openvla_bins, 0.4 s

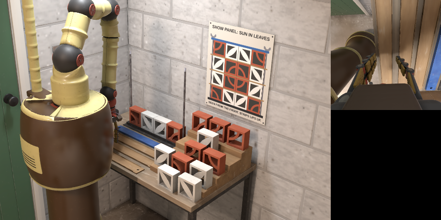R -287 167 2443, -1 91 42, 69 -30 66, 66. Base. Camera 1255, 1 -91 -41

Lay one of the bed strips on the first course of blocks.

127 133 130 128 128 128 127 128 128 128
